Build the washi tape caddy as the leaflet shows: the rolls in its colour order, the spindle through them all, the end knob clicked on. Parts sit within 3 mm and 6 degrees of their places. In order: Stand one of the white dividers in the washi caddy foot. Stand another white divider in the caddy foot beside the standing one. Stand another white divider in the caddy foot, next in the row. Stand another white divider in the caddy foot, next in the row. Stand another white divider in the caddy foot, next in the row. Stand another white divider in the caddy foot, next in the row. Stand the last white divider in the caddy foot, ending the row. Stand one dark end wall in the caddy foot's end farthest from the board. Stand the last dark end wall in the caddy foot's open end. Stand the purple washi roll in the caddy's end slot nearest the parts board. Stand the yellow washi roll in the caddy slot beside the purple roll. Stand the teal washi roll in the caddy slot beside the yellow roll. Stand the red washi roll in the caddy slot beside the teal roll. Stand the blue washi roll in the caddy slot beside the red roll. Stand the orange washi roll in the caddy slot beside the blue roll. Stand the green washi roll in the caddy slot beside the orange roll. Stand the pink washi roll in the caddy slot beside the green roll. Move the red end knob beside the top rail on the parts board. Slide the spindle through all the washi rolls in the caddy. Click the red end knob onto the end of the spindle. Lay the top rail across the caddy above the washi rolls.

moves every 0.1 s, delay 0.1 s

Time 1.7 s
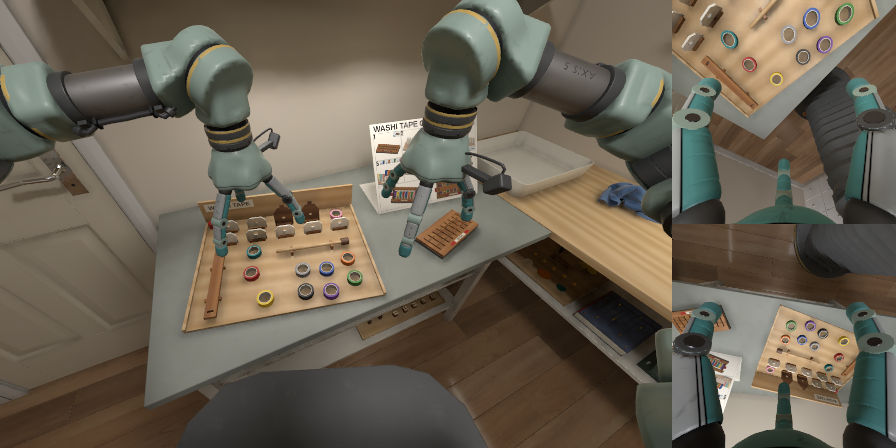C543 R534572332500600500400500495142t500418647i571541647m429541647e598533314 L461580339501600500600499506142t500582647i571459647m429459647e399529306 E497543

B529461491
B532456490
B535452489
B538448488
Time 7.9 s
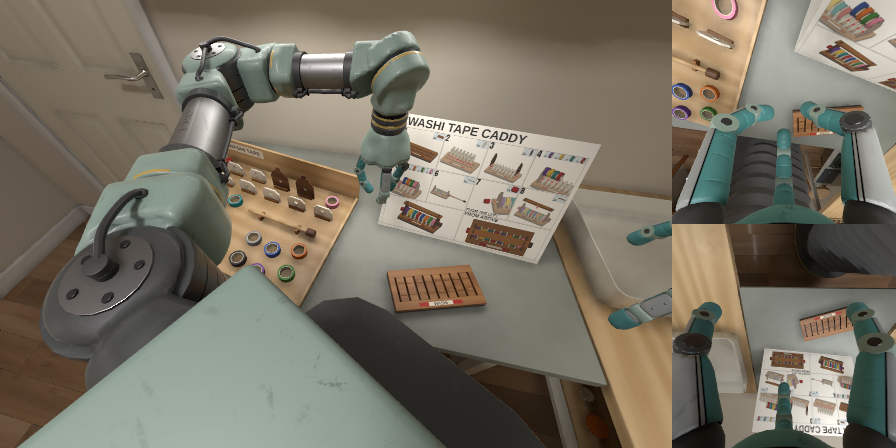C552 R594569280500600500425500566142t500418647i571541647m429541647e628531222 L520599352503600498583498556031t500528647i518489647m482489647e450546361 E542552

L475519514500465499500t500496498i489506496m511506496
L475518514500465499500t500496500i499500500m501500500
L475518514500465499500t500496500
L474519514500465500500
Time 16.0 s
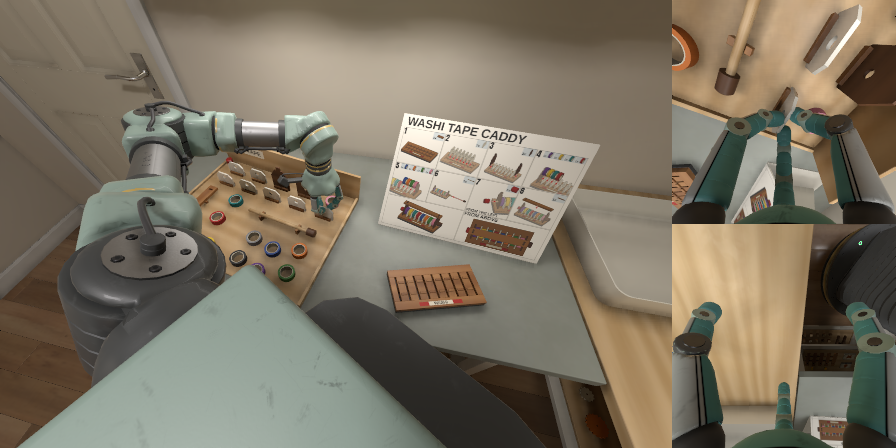C552 R633611207500600500425500566142t500418647i571541647m429541647e611550140 L489634372503600507441496580010t500515647i506496645m486492647e419566351 E542552

hold
hold
L502487498500501500500
L508477495500504500500
L524474484500509500500
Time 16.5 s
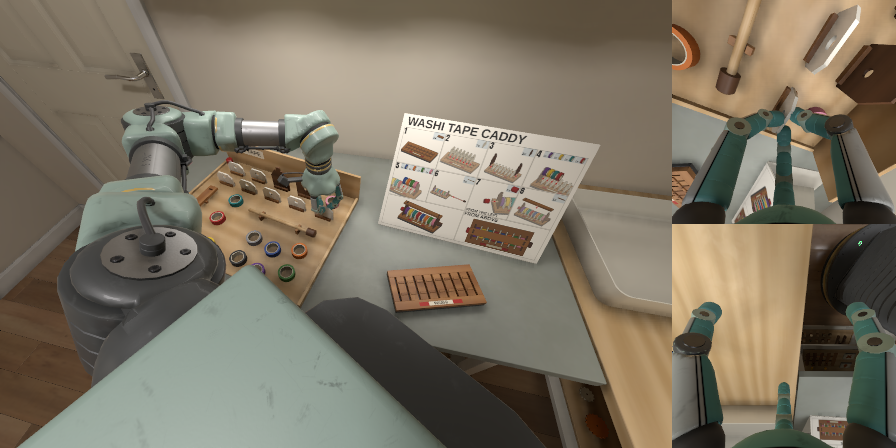C552 R633611207500600500425500566142t500418647i571541647m429541647e611550140 L489633372503600507441496581010t500515647i506496645m486492647e419566351 E542552

L540479473501515500500
L553487464502519500500
L559492461502522500500
L561494460502522500500
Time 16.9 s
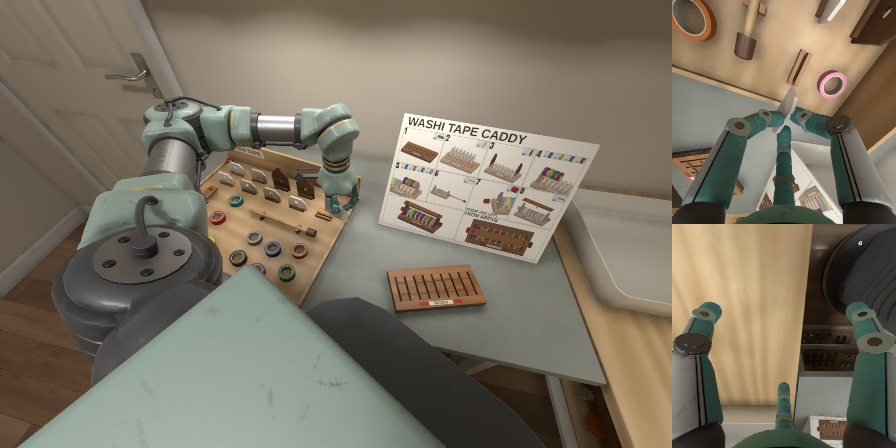C552 R633611207500600500425500566142t500418647i571541647m429541647e612550140 L502627364504600508455495589010t500515647i506496645m486492647e427566355 E542552

L561496459502522500500
L561496458502522500500
L560496458502523500500
L561496458502523500500
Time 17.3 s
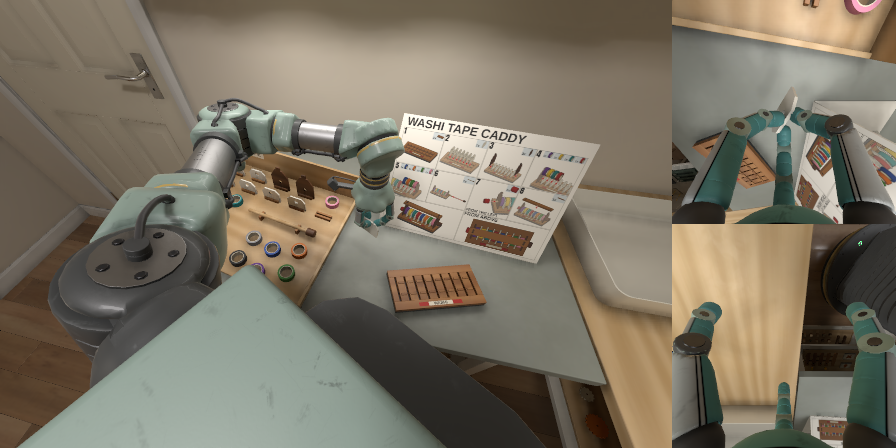C552 R633611207500600500425500566142t500418647i571541647m429541647e611550140 L521626351505599509478493597010t500515647i506496645m486492647e447568360 E542552

L560496459502523500500
L561496459502523500500
L560496459502522500500
L561496459502522500500
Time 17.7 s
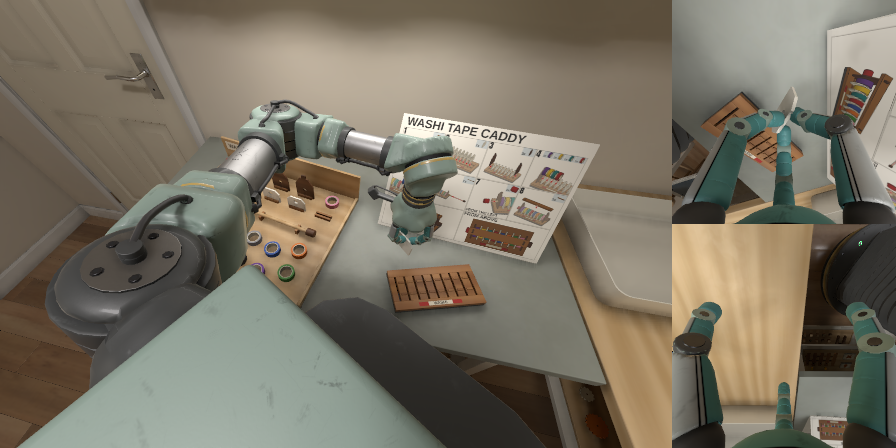C552 R633611207500600500425500566142t500418647i571541647m429541647e611550140 L541625339507599509503491600010t500515647i506496645m486492647e469569360 E542552

L560497459502522500500
L561497459502523500500
L558500460502522500500
L549509466501519499500
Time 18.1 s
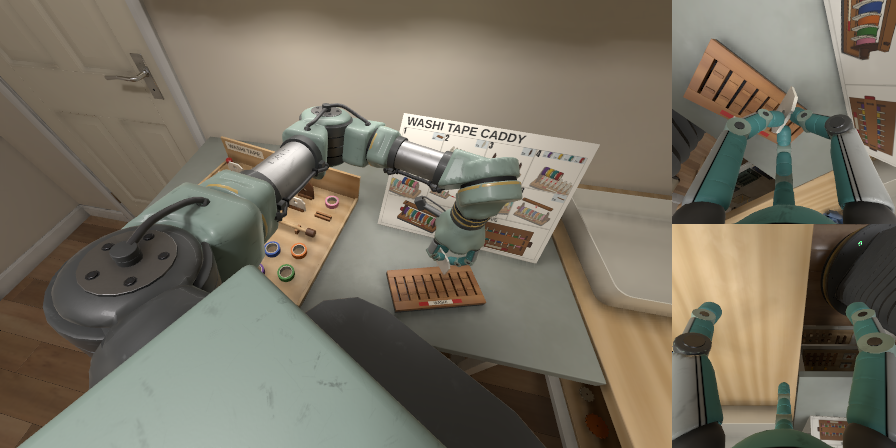C552 R632611207500600500425500566142t500418647i571541647m429541647e611550140 L561624326508599509528489595010t500515647i506496645m486492647e492567355 E542552

L536517475501514499500
L521517485
hold
hold
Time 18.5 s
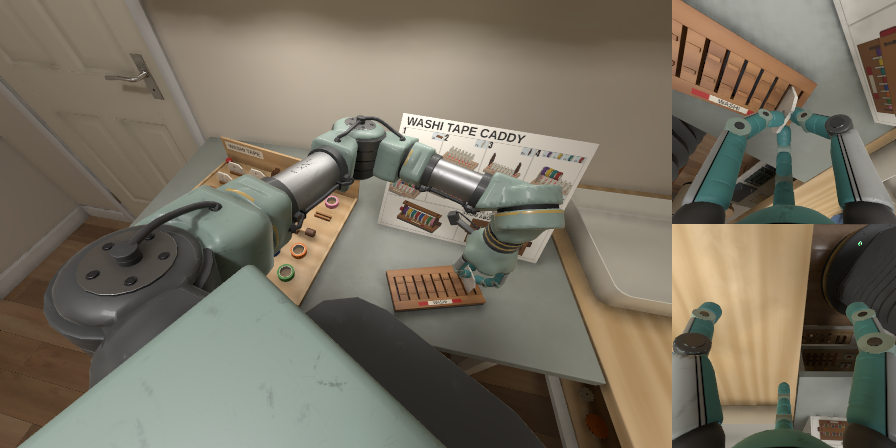C552 R632611207500600500425500566142t500418647i571541647m429541647e610550140 L573629318510599509542488590010t500515647i506496645m486492647e505569349 E542552

hold
hold
hold
hold
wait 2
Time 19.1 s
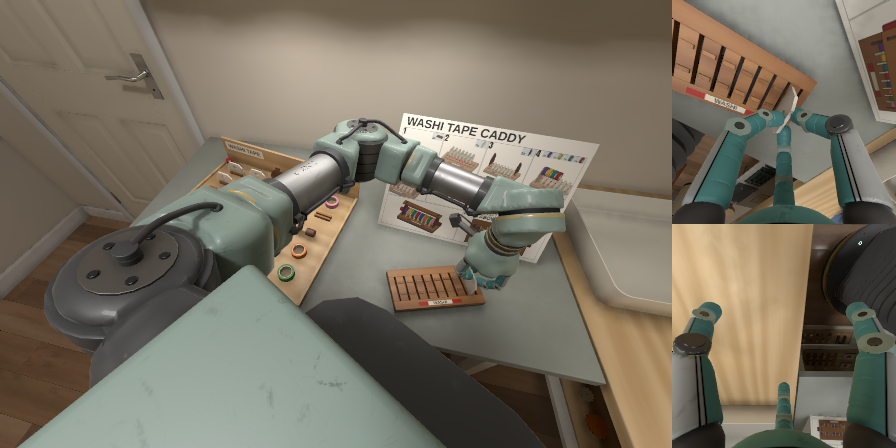C552 R632611207500600500425500566142t500418647i571541647m429541647e611550140 L574629318511599509542487590010t500515647i506496645m486492647e506570348 E542552

hold
hold
L497499501
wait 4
L498499500500501500500
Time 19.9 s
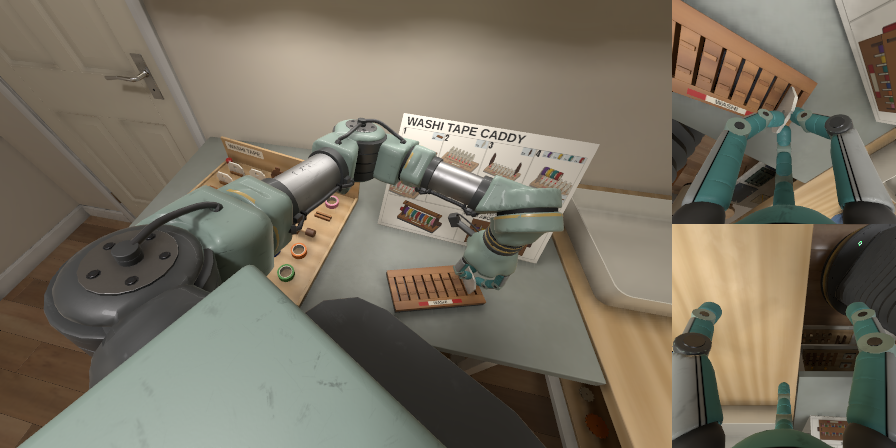C552 R632611207500600500425500566142t500418647i571541647m429541647e611550140 L573630318511599509542487590010t500515647i506496645m486492647e506570348 E542552

L497499501
L496500501
L497501501500501500500
L497502500
L498503500
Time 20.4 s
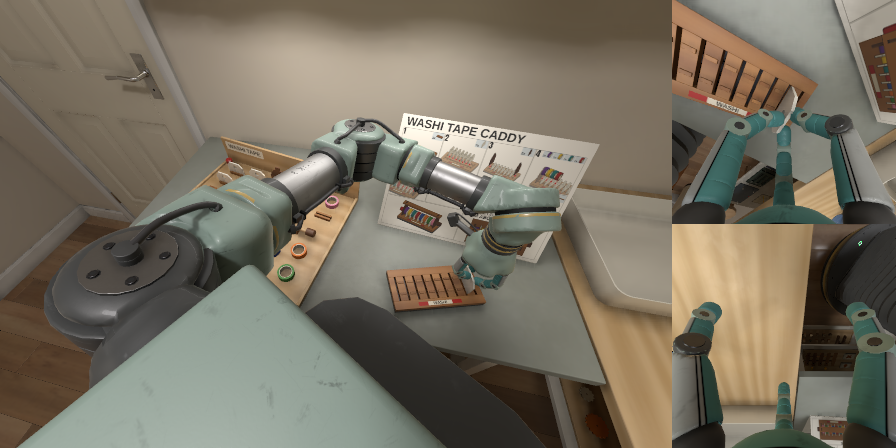C552 R632611207500600500425500566142t500418647i571541647m429541647e611550140 L573630318511599509543487590010t500515647i506496645m486492647e505570348 E542552

L498503500
L499503500
L499502500
L499502499
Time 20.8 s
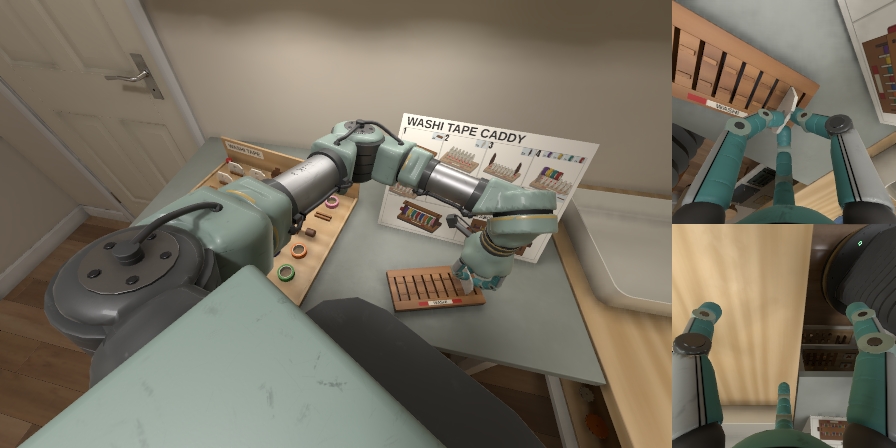C552 R632611207500600500425500566142t500418647i571541647m429541647e611550140 L572631318510599509543487589010t500515647i506496645m486492647e505571348 E542552

L499502499499500500500
L499502500497500500500
L499503501495500501500
L499504502495500502500t500501500m501500500
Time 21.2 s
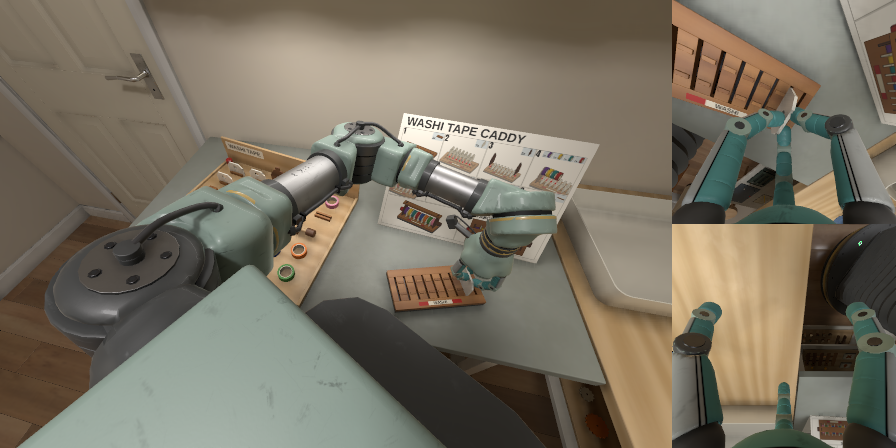C552 R632611207500600500425500566142t500418647i571541647m429541647e611550140 L573632318511599508543488589009t500515647i506496645m486492647e505571348 E542552

L499499500501500500500t500501500
Lt500499500i492505495
Lm503498500
Lt500495499m506495499
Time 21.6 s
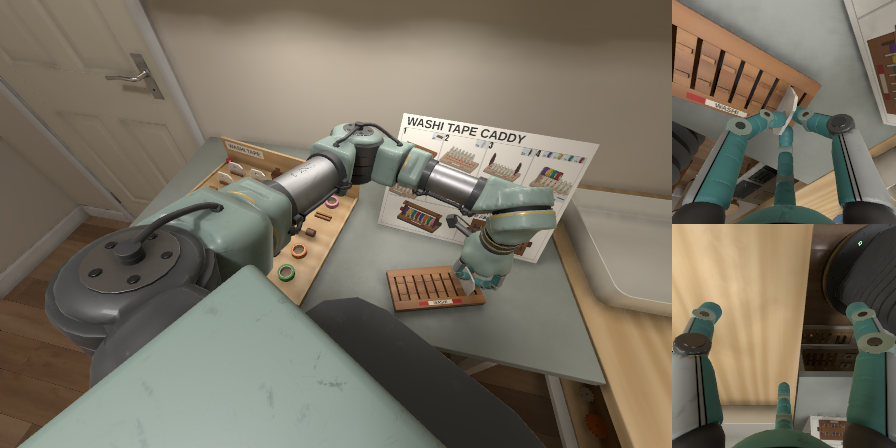C552 R632611207500600500425500566142t500418647i571541647m429541647e611550140 L573632318510599506543490590010t500517647i505497644m484494647e505572348 E542552

Lt500494498m508494499
hold
L498498500
L498496500
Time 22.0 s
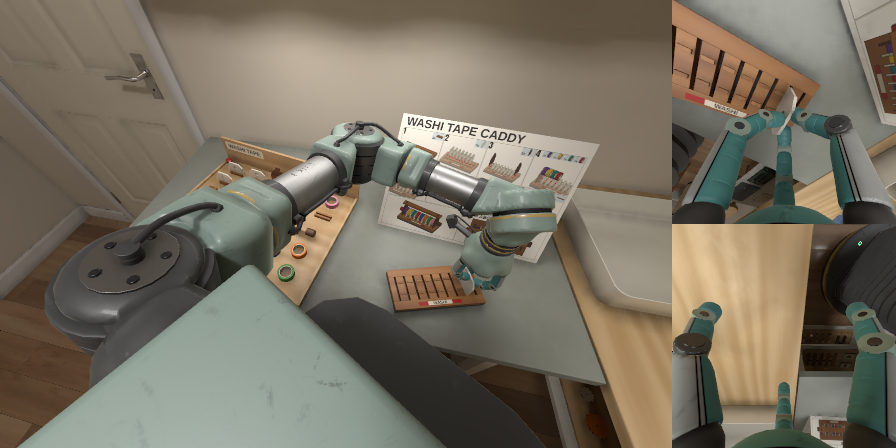C552 R632611207500600500425500566142t500418647i571541647m429541647e611550140 L573632318510599507543489589010t500515647i506496644m486492647e505571348 E542552

L498493500
hold
L499494500
L499497500
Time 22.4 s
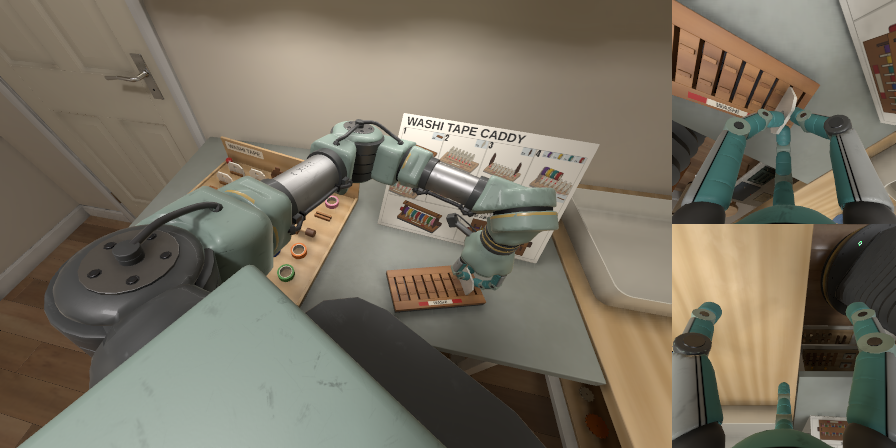C552 R632611207500600500425500566142t500418647i571541647m429541647e611550140 L573631318510599507543489589010t500515647i506496644m486491648e505571348 E542552

hold
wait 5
L499498499
L500498499502499500500
L501498499503499500500
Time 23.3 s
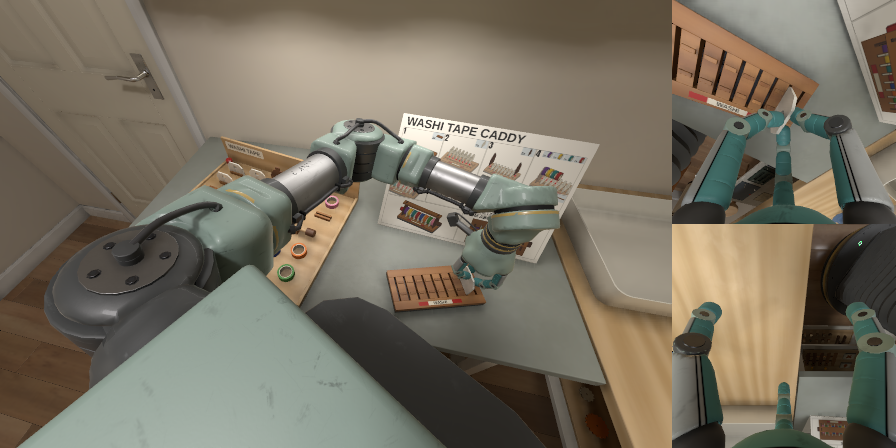C552 R632611207500600500425500566142t500418647i571541647m429541647e611550140 L573630318510599507543489589010t500515647i506496644m486491648e505570348 E542552

L500499500
L500501500
L499502500501500500500
L499503500
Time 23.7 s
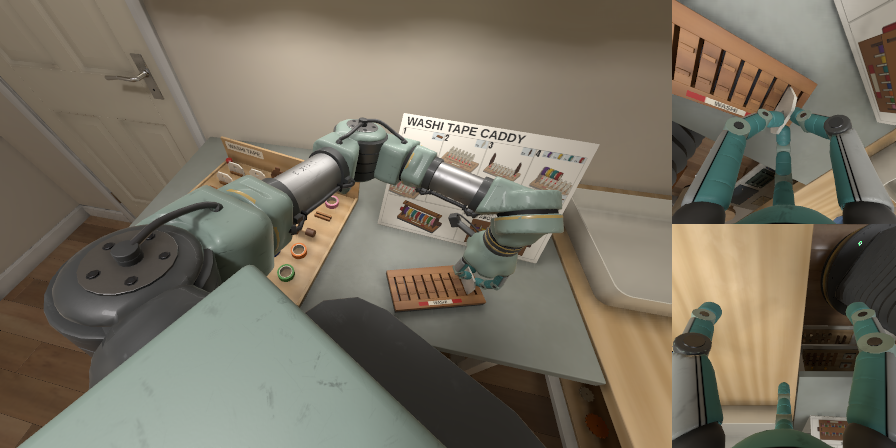C552 R632611207500600500425500566142t500418647i571541647m429541647e611550140 L573630318510599510543487590010t500515647i506496644m486491648e506570348 E542552

L498503500
L499502499
L499501499
L499501499499500499500
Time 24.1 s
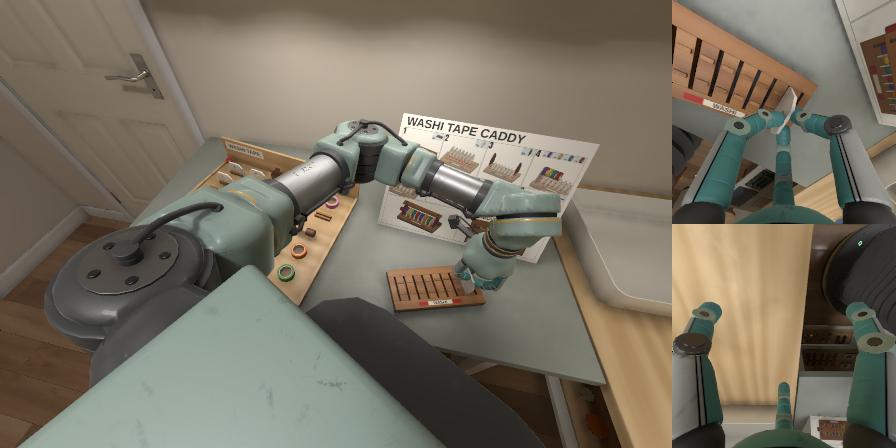C552 R632611207500600500425500566142t500418647i571541647m429541647e611550140 L573631318510599510543486589010t500515647i506496644m486491648e507570348 E542552

L498502500497500499500
L498502501496500498500
L497503502495500498500
L497503502496500498500
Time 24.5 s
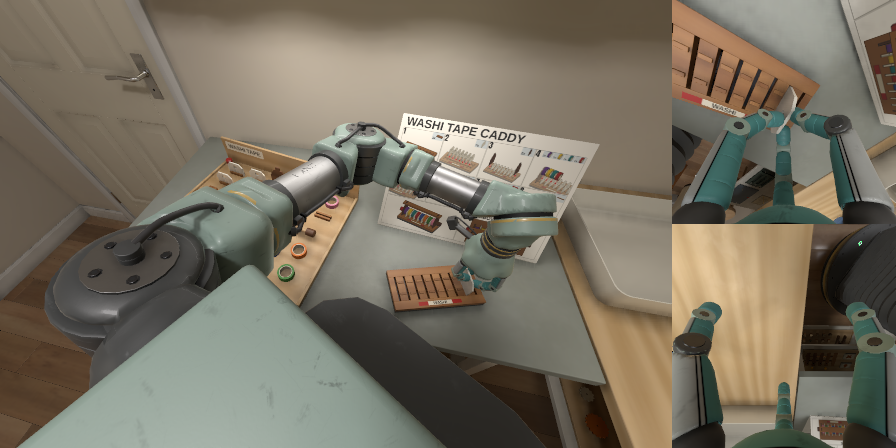C552 R632611207500600500425500566142t500418647i571541647m429541647e611550140 L573632318511599508542488590010t500515647i506496644m486491648e505572348 E542552

L497504502497500498500
L498502501498500498500
hold
hold
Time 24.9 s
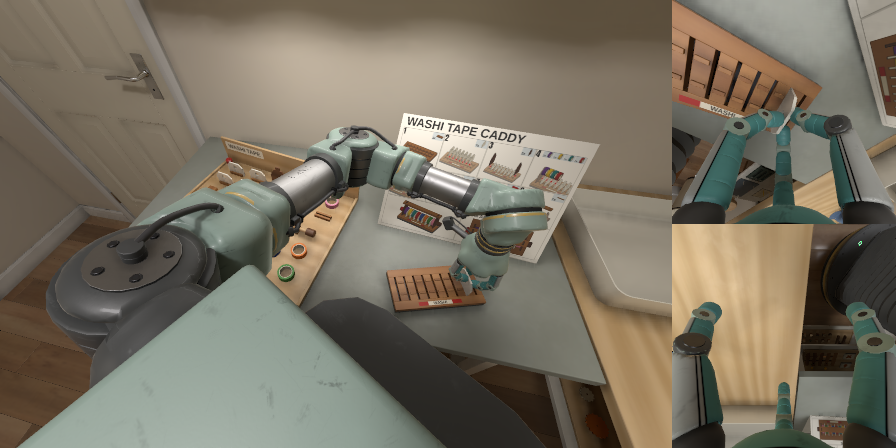C552 R632611207500600500425500566142t500418647i571541647m429541647e611550140 L573634319513599504542490590010t500515647i506496644m486491648e503574349 E542552

hold
Lt500507499i505497500m497498500
Lt500506498m496497500
Lt500506498m494497500
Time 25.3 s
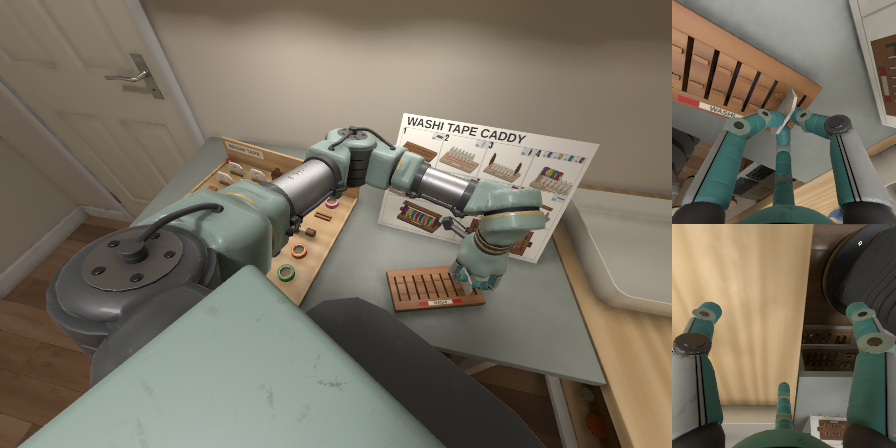C552 R632611207500600500425500566142t500418647i571541647m429541647e611550140 L573634319513599504542491590011t500516647i507495644m486491648e502574349 E542552

Lt500504500i505497499m497498500
Lt500500501i506497500m500501499
Lt500498502i507496502
hold
